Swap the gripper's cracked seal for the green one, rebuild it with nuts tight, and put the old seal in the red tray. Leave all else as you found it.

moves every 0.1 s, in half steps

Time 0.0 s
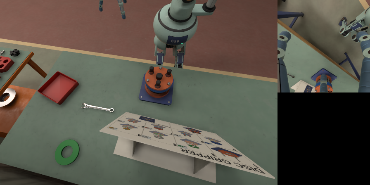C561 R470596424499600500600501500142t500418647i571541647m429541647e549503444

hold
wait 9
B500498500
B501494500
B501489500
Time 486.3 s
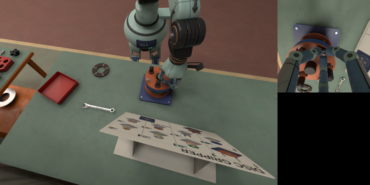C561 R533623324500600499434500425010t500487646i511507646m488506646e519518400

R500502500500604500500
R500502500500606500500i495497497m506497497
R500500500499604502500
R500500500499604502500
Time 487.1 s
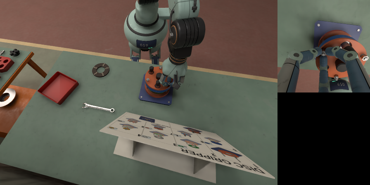C561 R533623324500600499419501558010t500487646i511506646m488506646e519518400

R500502500500596500500t500504499i496498499m505497498
R500502500500562500500t500501500i499500500m501499500
Rt500498500i501501500m499500500
Rt500496500i502502500m497501500
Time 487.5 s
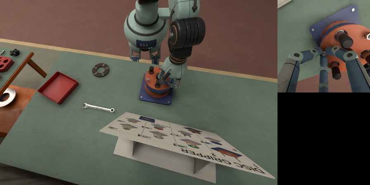C561 R533623324500600499462501593011t500486647i512506646m488507647e519518400

R500502500500500500500
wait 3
Rm498501500
hold
hold
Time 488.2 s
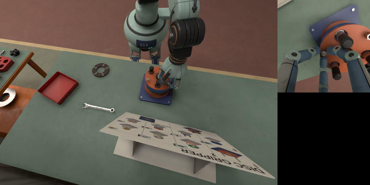C561 R533623324500600499462501593017t500483647i514508646m485508646e519518400

R500498500500456500500m499500500
R500496500500412500500m501500500
R498498499500398500500i502499500m501500500
R499500497500396500500
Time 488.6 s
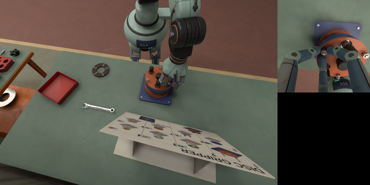C561 R533623324500600499416501554015t500483647i513508646m486506646e519518400

R498502499500396500500
R499500502500396500500
R499500502500396500500m499501501
R500500500500394500500i501501500m499501500
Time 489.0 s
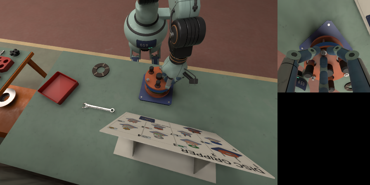C561 R533623325500600499401500489017t500483647i514508646m486508646e519518400

R500500500500396500500
R500500500500396500500
R500500500500396500500t500499500
R500500500502394501500
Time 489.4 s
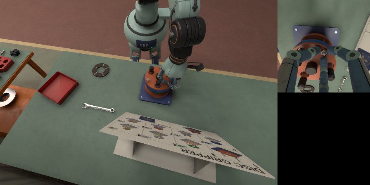C561 R533623325500600499445499416018t500483647i515509646m485508646e519518400

R500500500502396501500
R499500497500396500500
R497500497501396498500m498504502
R498500499501394498500m499502501
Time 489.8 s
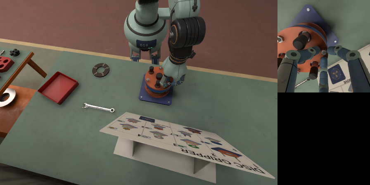C561 R533623324500600499521499402019t500482647i515509646m485509647e519518400

R500500500500396500500m499500500
R502500501500396500500
R502500501500396500500
R500500500500396500500
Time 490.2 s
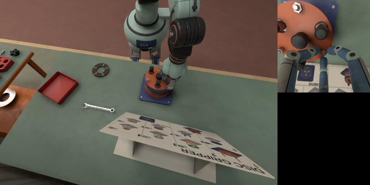C561 R533623325500600499584499446019t500482647i515509646m484509646e519518400

R500500500500396500500
R500500500500396500500
R500500500500396500500
R500500500500396500500
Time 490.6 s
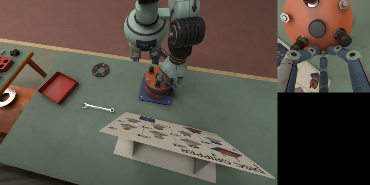C561 R533623325500600499598500521019t500482647i515509646m484509646e519518400

R500500500500396500500
R500502500500396500500i502499501
R499502502500396500500
R500500500500396500500
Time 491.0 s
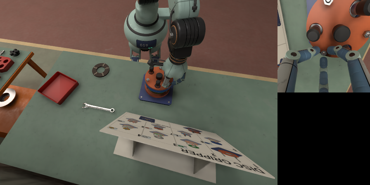C561 R533623325500600499554500584019t500482647i515508647m484509646e519518400

R500500500500396500500
R500500500500404500500
R500502500500440500500
R500504500t500505500i495498500m504498500
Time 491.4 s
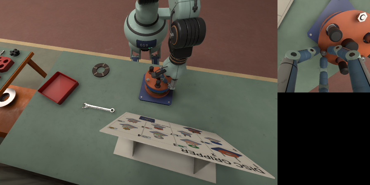C561 R533623324500600500503500600019t500482647i515508647m484509646e519518400

hold
Rt500505500i495497500m504498500
Rt500505500i495497500m504498500
Rt500500499i499499500m504498500
Rt500502499i497498498m503499499
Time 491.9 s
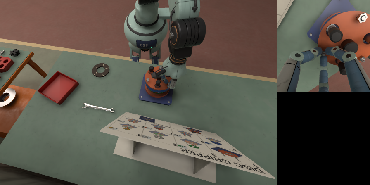C561 R533623324500600500502500600010t500487647i511506648m488506647e519518400

Rt500506497i493496495m506497496
hold
R500500500498506499500
R500500500498542499500t500505498
R500500500500582500500
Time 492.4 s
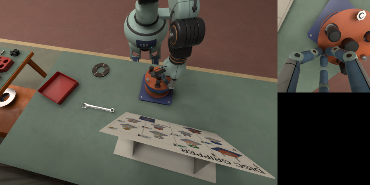C561 R533623324500600499514501599009t500488647i510506646m489507646e519518400

R500500500502602501500i493496497m505496497
R500500500500604500500
R500502500500604500500
R500500500500604500500
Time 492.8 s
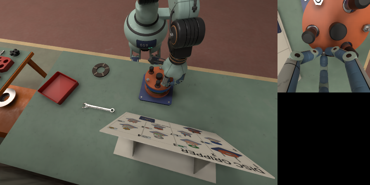C561 R533623324500600499573501568009t500488647i511506647m489507646e519518400

R500500500500604500500
R500502500500604500500
R500502500500604500500
R500500500500606500500
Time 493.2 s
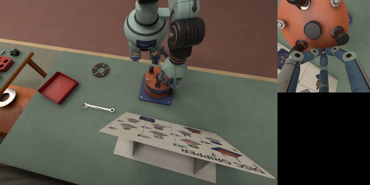C561 R533623325500600499599500487008t500488647i511506647m489506646e519518400

R500500500500604500500
R500500500500604500500
R498502499500604500500
R498502499500604500500
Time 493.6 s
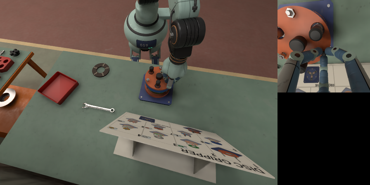C561 R533623325500600499561499421008t500488647i511506647m489506646e519518400

R498500499500604500500
R500500500500604500500i492497497m504496498
R500502500500604500500
R498502499500604500500
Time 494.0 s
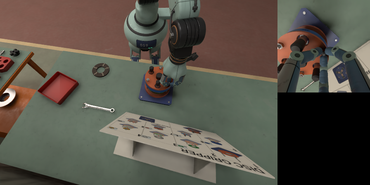C561 R533623324500600499487499401008t500488647i510506647m489506646e519518400

R498500499500604500500
R498502499500604500500
R500502500500604500500
R500502500500606500500
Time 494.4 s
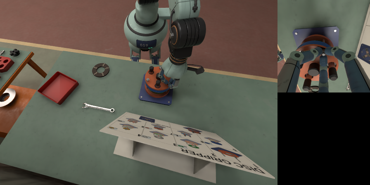C561 R533623324500600499421499439008t500488647i510506647m490505646e519518400

R500502500500604500500
R498502499500604500500
R500502500500604500500
R500502500500604500500
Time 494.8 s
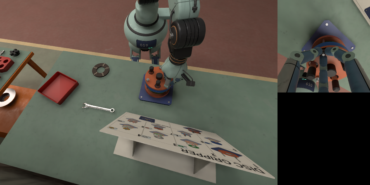C561 R533623324500600499401500513008t500488647i510506647m489505646e519518399

R499502502500604500500
R500502500499604502500
R500502500499604502500
R500502500500598500500t500504498i495498497m503499499
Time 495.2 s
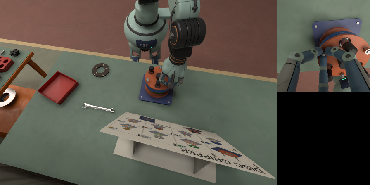C561 R533623324500600499439500579008t500488647i510506647m489505646e519518400

R500502500500560500500t500501499i498499499m501499499
Rt500499500i501500500m499500500
Rt500497500i503502500m498501500
R500500500500500500500t500495500i504503500m496502500
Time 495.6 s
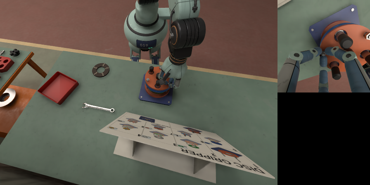C561 R533623324500600499462501593011t500486647i511506647m488506646e519518400

hold
Ri503502500m498501500
Ri503501500
Rm501500500
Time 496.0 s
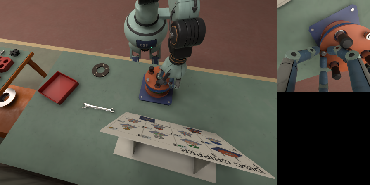C561 R533623324500600499462501593019t500482647i515509647m485508646e519518400

hold
hold
R500498500500456500500
R500498500500412500500i501500500
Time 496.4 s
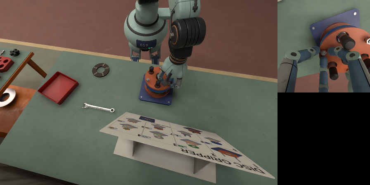C561 R533623325500600499443500582018t500482647i512511646m486508646e519518400

R499498497500396500500i503499501
R497500497501396498500i506499501
R498502499501394498500i504500501m499502500
R499500502500394500500i501500500
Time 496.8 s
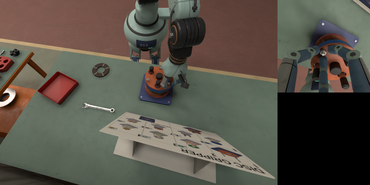C561 R533623324500600499402500518020t500482647i517509647m486507646e519518400

R500500500500394500500i499500500
R500500500500396500500m499501501
R500500500500396500500
R500500500500394500500i499500500
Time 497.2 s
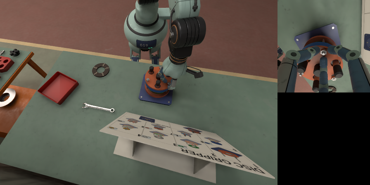C561 R533623324500600499418499443020t500482647i516509647m485509647e519518400

R500500500502396501500
R500500500502396501500
R500500500501396498500
R499500497501396498500
